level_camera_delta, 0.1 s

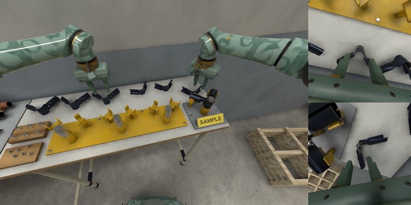R 225 388 441, 10 99 3, -74 6 66, 34. L -236 367 379, 0 100 0, -97 0 -24, 46. Base. Head 0 50. Camera 452, 0 77 64, 100 0 0

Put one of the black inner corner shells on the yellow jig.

R500508501 L500509498500501500500
